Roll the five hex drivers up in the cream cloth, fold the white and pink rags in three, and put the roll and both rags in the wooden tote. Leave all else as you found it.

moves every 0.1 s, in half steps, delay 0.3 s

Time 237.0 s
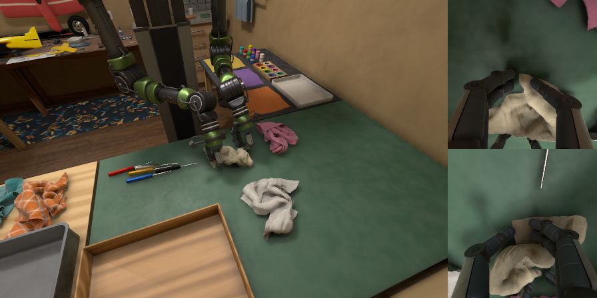C544 R486645378500600500458500591022t500480645i512518647m488519647e404587438 L514644399500600500557500418025t500522645i512480646m488479647e492587499

hold
Lt500500501
Rt500504500i500497500m500496500 Lt500497500i500504500m500504500
Rt500505500i500496500m500495500 Lt500496500m500505500
Lt500495500i500504500m500505500
Rt500505500i500496500m500495500 Lt500495500i500504500m500505500
Rt500505500i500496500m500495500 Lt500496500i500504500m500505500
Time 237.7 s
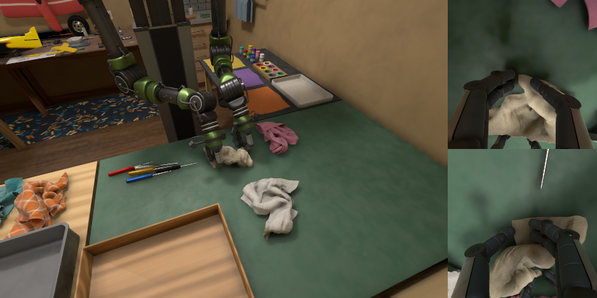C544 R486645378500600500458500591021t500480645i512518646m488519646e404587438 L514645399500600500557500418024t500521645i512480646m488480647e492587499

Rt500505500i500496500 L497500501t500495500i500504500m500505500
Rt500505500i500496500m500495500 Lt500495500i500504500m500505500
Rt500505500i500496500m500495500 Lt500495500i500504500m500505500
Rt500505500i500496500m500495500 Lt500495500i500504500m500505500
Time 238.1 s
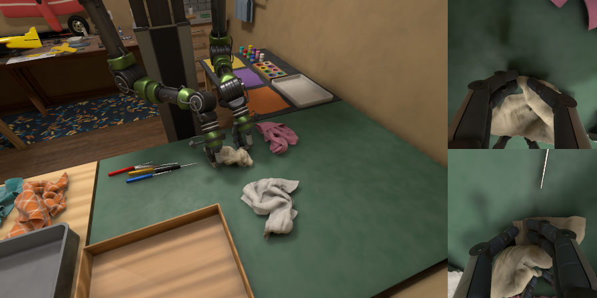C544 R486645378500600500458500591010t500486645i512514646m488513646e404587438 L514645399500600500557500418013t500515645i512485646m488486647e492587499

Rt500505500i500496500m500495500 Lt500495500i500505500m500506500
Rt500505500i500496500m500495500 Lt500495500i500505500m500506500
Rt500506500i500496501m500495500 Lt500495500i500505500m500506499
Rt500506499i500495500m500494499 Lt500495500i500505500m500506499
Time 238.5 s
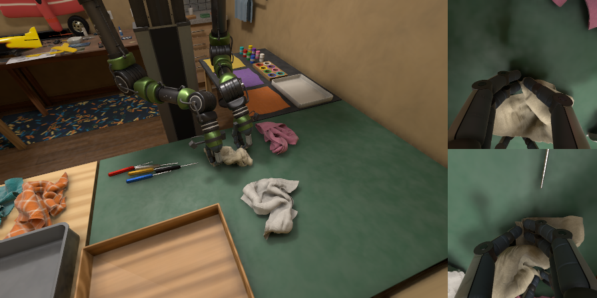C544 R486645378501600500458500591000t500492646i512510646m488509647e404587438 L514645399500600500557500418002t500510645i512490646m488491647e492587499

Rt500503499i500494500m500493499 Lt500499499i500505500
Ri500493499 Lt500499499i500505500m500503499
Rt500508497i500495498m500495498 Lt500494497i500502498m500506497
Rt500512495i500493496m500493496 Lt500490496i500504497m500508496
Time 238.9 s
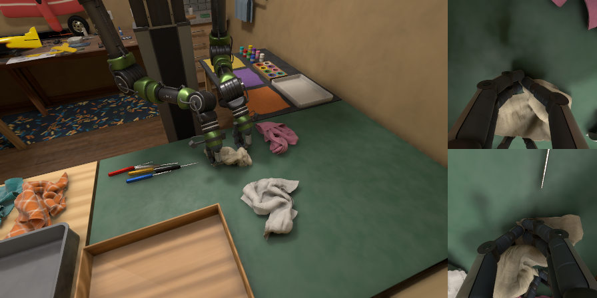C544 R486644378501600500458500591000t500493647i512508648m488507648e404587438 L514645399500600500557500418000t500507646i512495647m488494648e492587499

Rt500514494i500493496m500491496 Lt500488495i500504497m500509496
Rm500491496 Lt500489496
hold
hold
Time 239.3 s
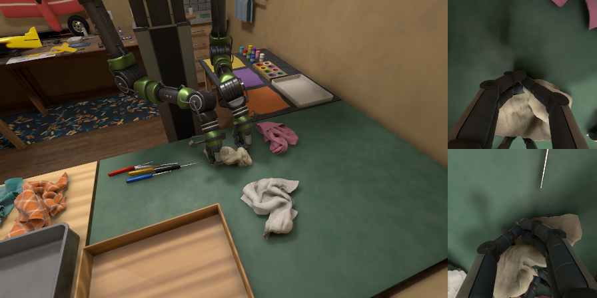C544 R486644378501600500458500591000t500493647i512506648m488506648e404587438 L514645399500600500557500418000t500507646i512498646m488494648e492587499

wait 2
Rt500519490i500487494m500486493 Lt500484492i500509496m500515493
Rt500527484i500480490m500479489 Lt500476486i500515492m500522489
Rt500530481i500477488m500476487 Lt500473482i500518490m500525486
Rt500530481
Ri500478488
Lt500475484
hold
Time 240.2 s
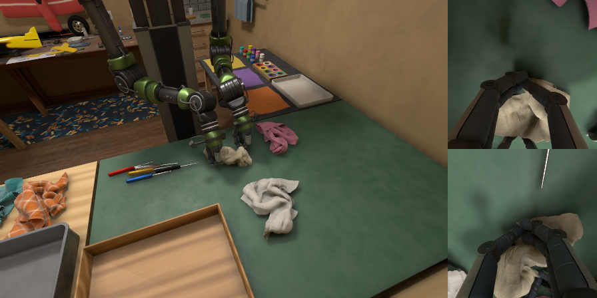C544 R486644378501600500458500591000t500494647i512505647m488506647e404587438 L514645399500600500557500418000t500503644i512500645m488494648e492587499

R497502501 L500498500
R497496501 L499492502
R497488501 L499484502
R497478501 L499476502
R497468503 L499468502
R493462502500502500500 L502462501
R489456502500504500500 L504456499500498500500
R483450500500506500500 L508450496
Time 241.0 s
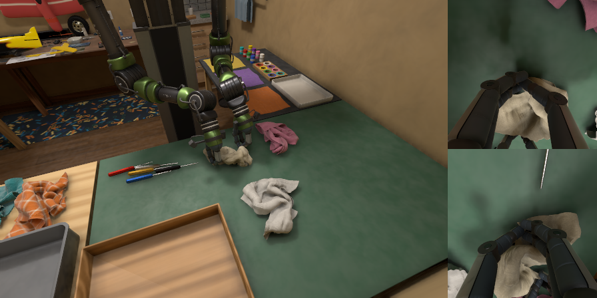C544 R486643378500600500458500591000t500495646i512505647m488506647e404587438 L514643399500600500557500418000t500503644i512500645m488494648e492587499

R479446499499506502500 L510446495500496500500
R477444500499508502500 L512444496500496500500
R477448500500508500500 L511448498500496500500
R480458502500506500500 L510456497
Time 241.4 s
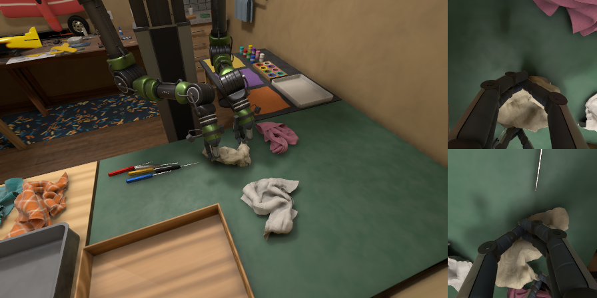C544 R485636378500600500460500592000t500495646i512505647m488506647e404587438 L514636399500600500557500418000t500503644i512500645m488494648e492587499

R485470501500504500500 L507468498500498500500
hold
R496492501
hold
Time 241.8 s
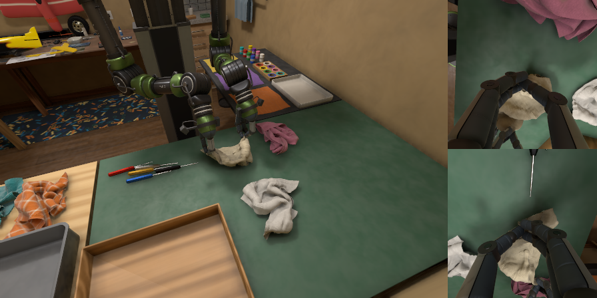C544 R481628378500600500464500593000t500495646i512505647m488506647e402587439 L517628398500600500559500419000t500503644i512500645m488494648e492587496

hold
hold
R501486498498500499500 L501486498498500499500
R499472496496502499500 L507472492496500499500
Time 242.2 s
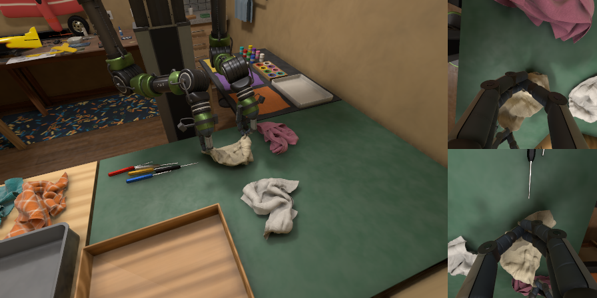C544 R480626378500600500464500593000t500495646i512505647m488506647e402587439 L517626398500600500560500420000t500503644i512500645m488494648e492587496

R500452489492502497500 L513452486492500497500
R498440487491502497500 L518438479491500497500
R499430485489502496500 L521428478489500496500
R500426483489504496500 L523424476489500496500
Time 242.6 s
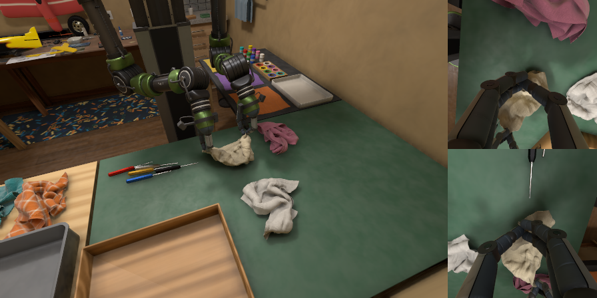C544 R481623377500600499465501594000t500495646i512505647m488506647e402587439 L518623397500600499560499420000t500503644i512500645m488494648e492587495

R500422483489504496500 L525424477489500496500
R500422483489504496500 L524424474489500496500
R501424479487502495500 L523424472487500495500
R504426476487502495500 L521426469487500495500
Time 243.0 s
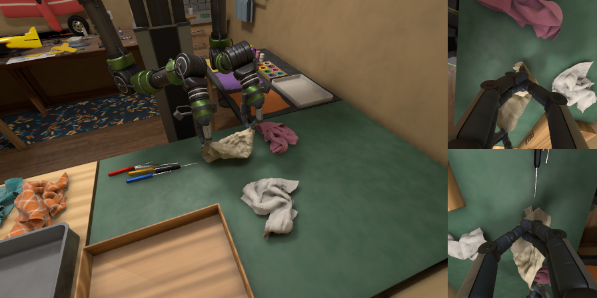C544 R481612374503600493466508594000t500495646i512505647m488506647e404587438 L522612393502600492560493420000t500503644i512500645m488494648e492588491

R506428470483502494500 L520426467483500494500
R507428467483500494500 L519430464483500494500
R508432465481500493500 L520430462481500493500
R509430463481500493500 L518432460481500493500
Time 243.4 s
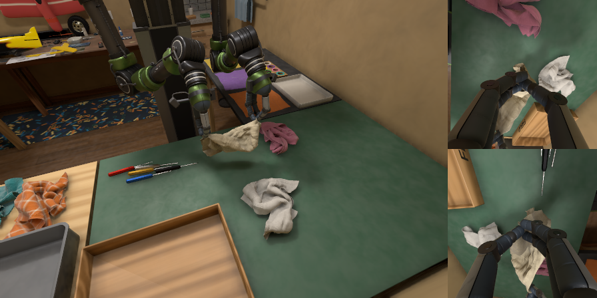C544 R481600370505599486468515594000t500495646i512505647m488506647e407586436 L526600388505599485559485421000t500503644i512500645m488494648e494588485

R509432463479500493500 L518430460479500493500
R511432463479500493500 L518430460479500493500
R511430462479500493500 L518430460479500493500
R511430462481500493500 L518430460481500493500
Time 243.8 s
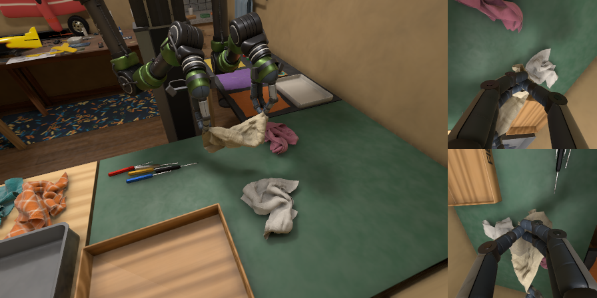C544 R483589364509597475469526591000t500495646i512505647m488506647e410585434 L529589381508597475559475423000t500503644i512500645m488494648e495588478

R509432461481500493500 L516432459481500493500
R509434463481500493500 L516432461481500493500
R507442468483500494500 L514442467483500494500
R506454477487500495500 L511454474487500495500
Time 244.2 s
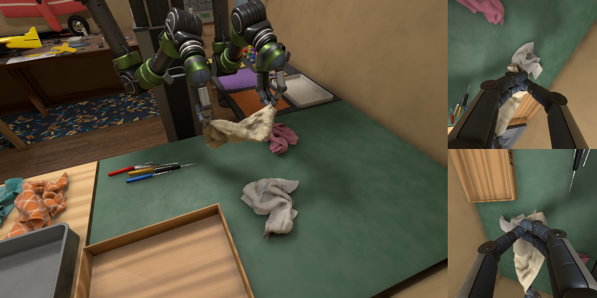C544 R485577357512593465470537588000t500495646i512505647m488506647e414584431 L532577374512593464557465426000t500503644i512500645m488494648e497587471

R502470488491500497500 L507470486491500497500
hold
R498494499
hold
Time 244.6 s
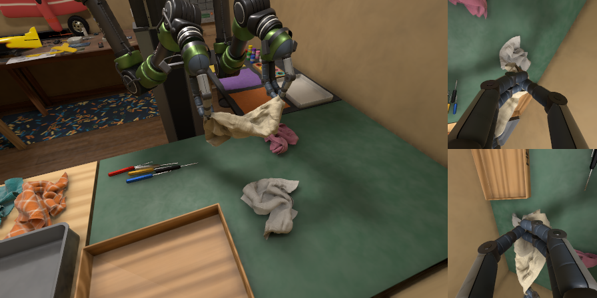C544 R487568352515589457471546584000t500495646i512505647m488506647e418582428 L535568368514589456556457430000t500503644i512500645m488494648e499586465

hold
hold
hold
hold
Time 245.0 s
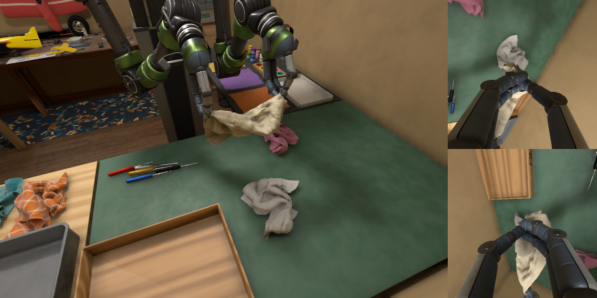C544 R487567351515588455472547583000t500495646i512505647m488506647e418582428 L535567368515588455556455430000t500503644i512500645m488494648e500586464

hold
hold
hold
R485494499 L484492497
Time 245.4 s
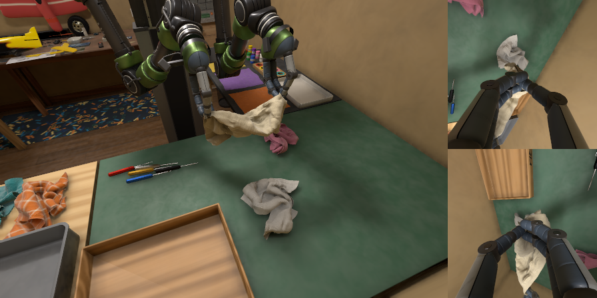C544 R487567351515588455472547583000t500495646i512505647m488506647e418582428 L535567368515588455556455430000t500503644i512500645m488494648e500586464

R470490494t500523486i500483491m500482490 L468482493
R447484488t500504494i500499496m500498496 L447470488499502497500
R430478482t500486499i500514499m500513499 L429460484497502497500
R418474480t500483500i500515500m500517500 L418456480497504497500
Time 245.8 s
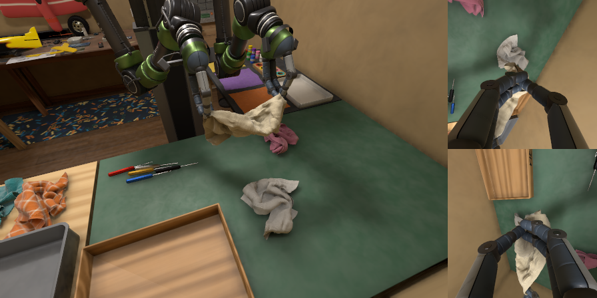C544 R486567351515588455471547583000t500495646i512505647m488506647e418582428 L535567367515588455556455430000t500503644i512500645m488494648e500586464

R416474479t500479502i500518502m500519501 L416454479497504497500
R422478481t500489501i500510501m500510501 L420456481497504497500
R429482484t500496500i500504500m500503500 L429460486
R439490487 L439466487496502499500
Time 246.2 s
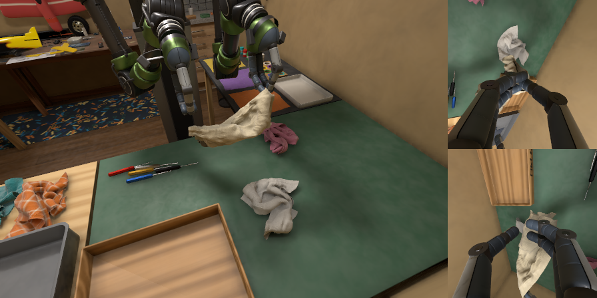C544 R475564348516588456472547584017t500483645i512517646m488517646e414583427 L524561364516587454554453430000t500503644i512500645m488494648e498585459

R446494492 L446470490
R452496492 L450472491496500501500
R454498492 L453474494496500499500
R460498492 L461478495496500499500
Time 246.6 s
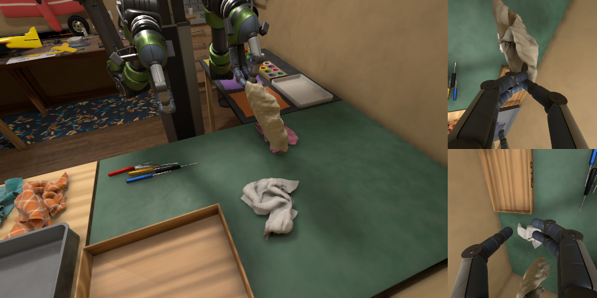C544 R464561345516588456472547583031t500475646i512523646m488523647e410584426 L512554361516586452553451430000t500503644i512500645m488494648e494584453

R470500496 L470482496496500499500
R482500498
R491498501 L491494501
hold
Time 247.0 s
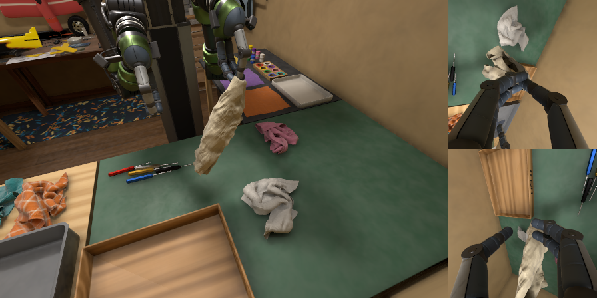C544 R457561343516588456472547583030t500475645i512523646m488523647e407585427 L505551360517585450552450431000t500503644i512500645m488494648e491582450

hold
hold
L499498502
hold
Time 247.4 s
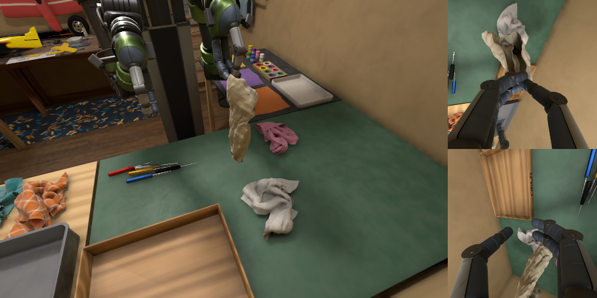C544 R455561343516588456472547583030t500475645i512523646m488523647e406585427 L504550359517585450552449432000t500503644i512500645m488494648e490582449

L501498503
hold
hold
hold
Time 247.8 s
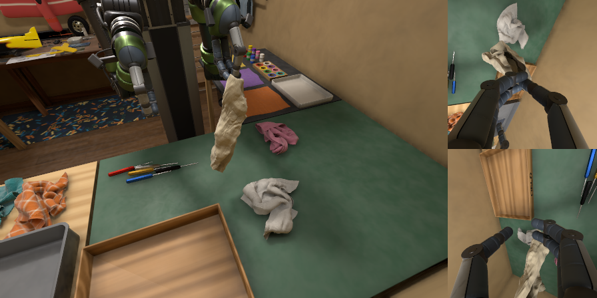C544 R455561343516588456472547583030t500475645i512523646m488523647e406585427 L504550359517585450552449432000t500503644i512500645m488494648e490582449

hold
hold
hold
hold
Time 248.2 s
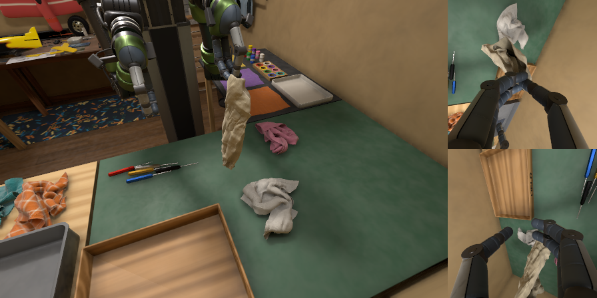C544 R455561343516588456472547583030t500475645i512523646m488523647e406585427 L504550359517585450552449432000t500503644i512500645m488494648e490582449

hold
hold
hold
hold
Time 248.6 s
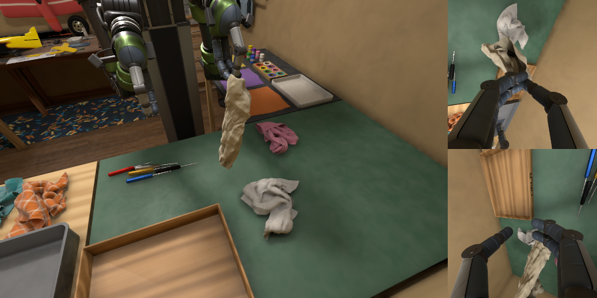C544 R455561343516588456472547583030t500475645i512523646m488523647e406585427 L504550359517585450552449432000t500503644i512500645m488494648e490582449

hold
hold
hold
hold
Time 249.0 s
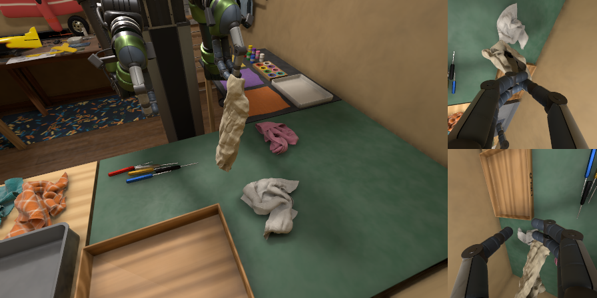C544 R455561343516588456472547583030t500475645i512523646m488523647e406585427 L504550359517585450552449432000t500503644i512500645m488494648e490582449

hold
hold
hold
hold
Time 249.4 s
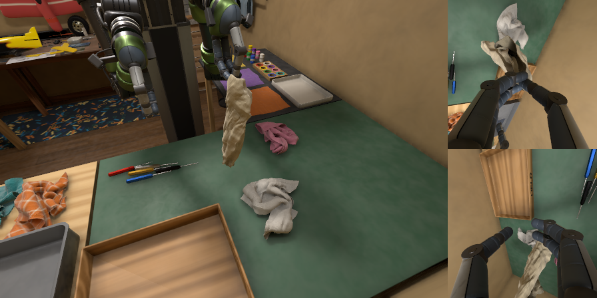C544 R455561343516588456472547583030t500475645i512523646m488523647e406585427 L504550359517585450552449432000t500503644i512500645m488494648e490582449

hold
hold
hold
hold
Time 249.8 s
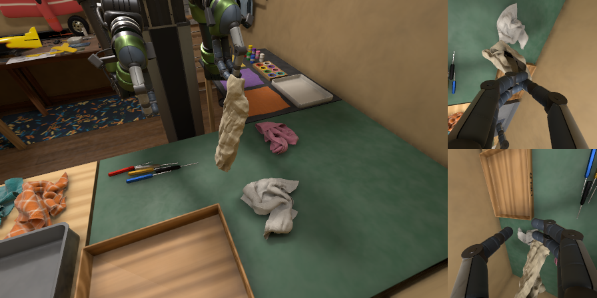C544 R455561343516588456472547583030t500475645i512523646m488523647e406585427 L504550359517585450552449432000t500503644i512500645m488494648e490582449

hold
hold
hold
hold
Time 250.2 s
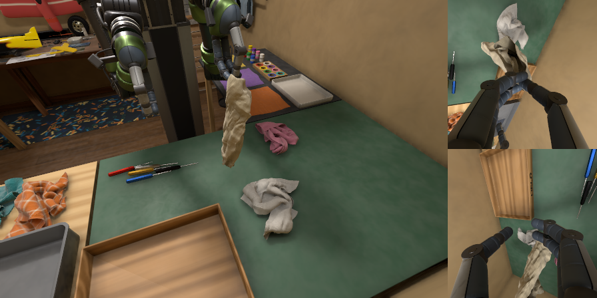C544 R455561343516588456472547583030t500475645i512523646m488523647e406585427 L504550359517585450552449432000t500503644i512500645m488494648e490582449

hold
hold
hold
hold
